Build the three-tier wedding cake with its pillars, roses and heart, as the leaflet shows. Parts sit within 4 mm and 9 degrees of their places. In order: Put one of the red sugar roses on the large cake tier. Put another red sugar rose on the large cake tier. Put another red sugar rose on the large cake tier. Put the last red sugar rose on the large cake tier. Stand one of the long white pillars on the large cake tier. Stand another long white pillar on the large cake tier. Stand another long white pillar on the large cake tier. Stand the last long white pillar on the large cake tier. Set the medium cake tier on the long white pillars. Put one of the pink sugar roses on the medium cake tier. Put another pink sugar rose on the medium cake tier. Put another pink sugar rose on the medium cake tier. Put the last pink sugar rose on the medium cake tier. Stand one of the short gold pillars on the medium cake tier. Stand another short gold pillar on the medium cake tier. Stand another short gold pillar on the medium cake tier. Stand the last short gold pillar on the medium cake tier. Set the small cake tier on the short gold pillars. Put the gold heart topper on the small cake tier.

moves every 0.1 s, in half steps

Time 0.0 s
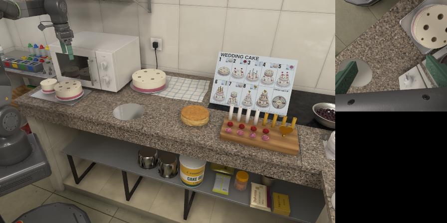C533 R375609551500600500443500582110e340529467

R501498498
B501498501
B504493505
B509486510
B513480515
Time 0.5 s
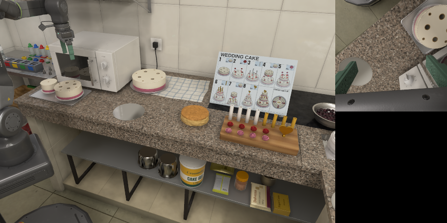C533 R377609550500600500441500581110e343529466

B517474520
R501500498 B521468524
B524462528
B528457532
B531453535
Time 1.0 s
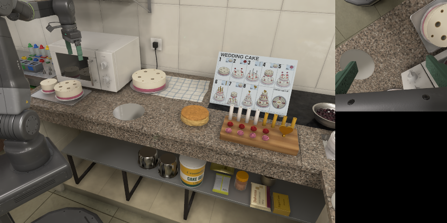C533 R387609546500600500433500574110e361529460

B533450538
B535447540
B537445542
B538443543
B539442544
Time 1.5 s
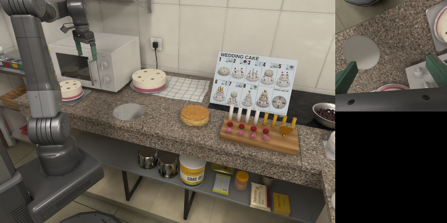C533 R403609543500600500422500562110e391529454

B539442543
B538444543
B537445542
B535447540
B533450538
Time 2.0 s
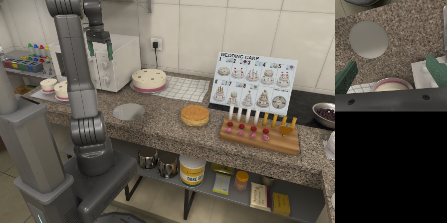C533 R421609543500600500413500549110e423529453

B531453535
B528457532
B524463528
B520468524
B517474520
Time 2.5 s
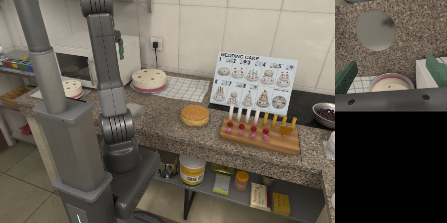C533 R432609544500600500408500539110e445529455

B513480516
B509486511
B504492505
hold
hold
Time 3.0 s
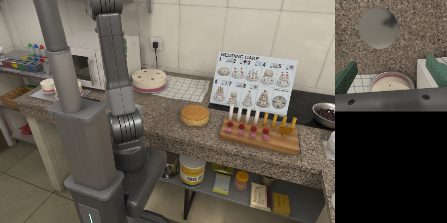C533 R435609545500600500407500536110e452529456

hold
hold
hold
R503486497500500500460
R510472495500500500460
R530470484500500500460
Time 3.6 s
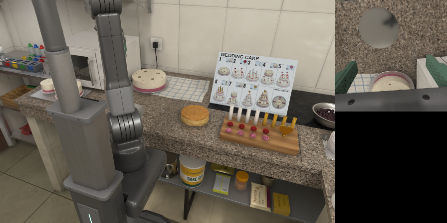C533 R435606544500600500407500536110e452529455

R555476472
R584498460503500499500
R604520451504500499460
R611530447504500499470
R613532448505500497500
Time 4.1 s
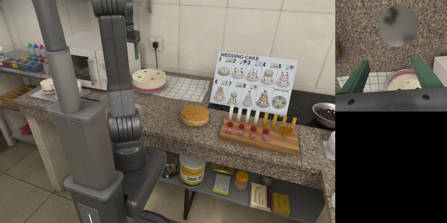C533 R458608533500600502407499536070e459527442

R613532448506500496500
R613532448506500496500
R613534448506500496500
R613534448508500496500
R615534449508500494500
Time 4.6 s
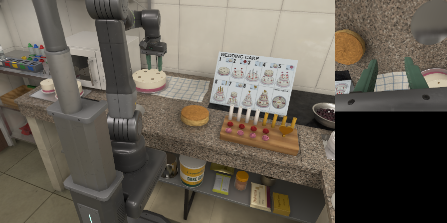C533 R489617519502600509407499536042e460527432

R615532449508500494500
R615532449508500496500
R615534449508500496500
R615536449506500494500
R615534451506502494500
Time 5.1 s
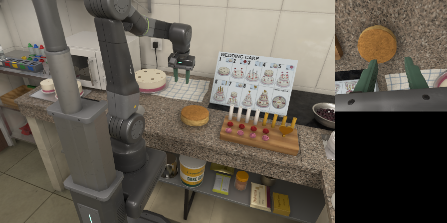C533 R521626504505599516407499536042e460527436

R615532451506502496500
R615532449506500496500
R615534449506500496500
R615534449506500496500
R615534449
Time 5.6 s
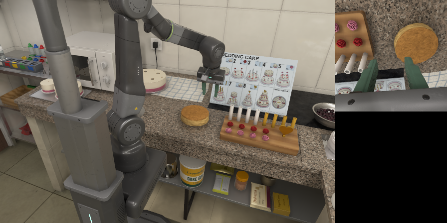C533 R549635492508597522407499536042e475529446

R611536449503500497500
R596542455
R575544463
R544540480
R517532493
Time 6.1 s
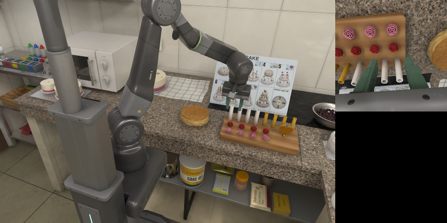C533 R575647479509597524407499536042e496534451

R503516499
hold
hold
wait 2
R496498501
hold
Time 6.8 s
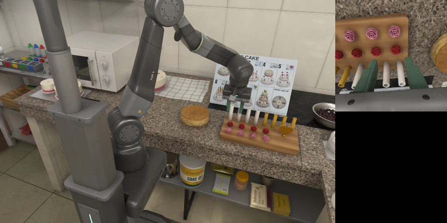C533 R575649479509597524407500536042e498535452

hold
hold
R500506513
R502516528
R505530544
R508542549
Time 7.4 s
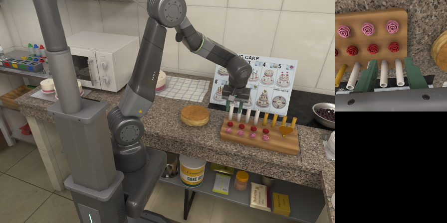C533 R576653485509597524407500536042e501537455

R507552544502500501500
R504558533
R500564519
R498566508
R497558501
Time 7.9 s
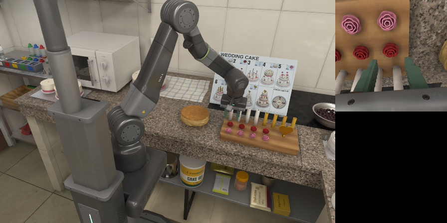C533 R578670493509597524407499536042e512544463

R498546499
R498526499
hold
hold
R498498499500500500481
hold
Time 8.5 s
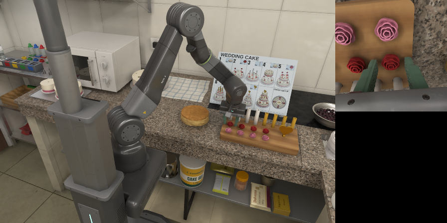C533 R578677493509597524407499536042e516547466

hold
hold
hold
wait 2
R498498499501500498494
hold
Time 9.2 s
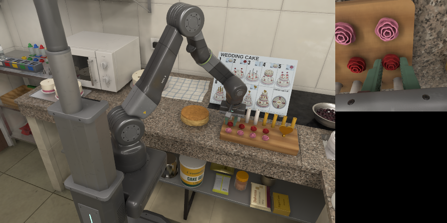C533 R578677493509597524407500536028e516547466

hold
R496490499
R496480499
R498464499
R497448501
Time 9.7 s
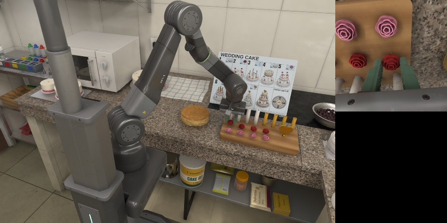C533 R578672493510596525407500536028e513545464

R489430507
R479418519
R460426540
R441442559
R426460575
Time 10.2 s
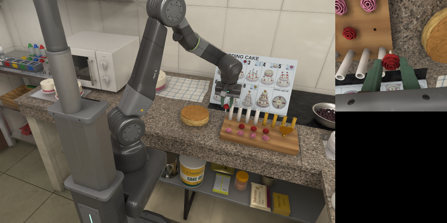C533 R570654501510597524407500536028e498537461

R418472585
R416482591
R418486591
R420488594
R421490595
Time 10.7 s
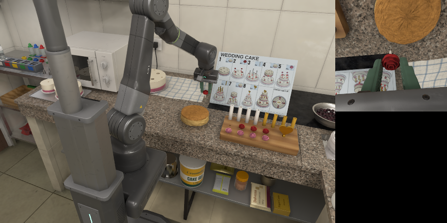C533 R548649527510597524407501536028e485535467

R425492598
R428494601
R432496602
R434498603
R434498603
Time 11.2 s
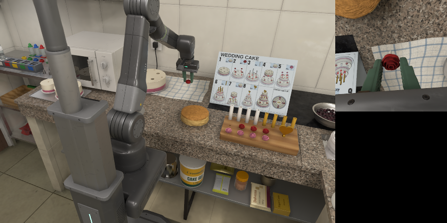C533 R528647555510597524407501536028e478538479

R434498603
R432498602
R432498602
R432496600
R434496601
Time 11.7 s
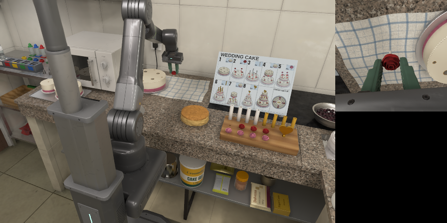C533 R510647584510597524407501536028e472546495

R432498600
R435502597
R445510581
R459520562
R476526534
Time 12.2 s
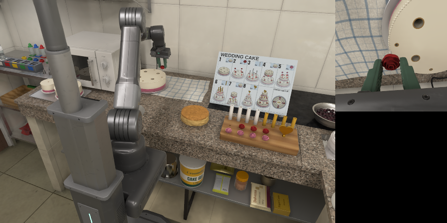C533 R493650609510597524407501536028e466558512

R492524512
R498512499
hold
hold
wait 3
R503498497
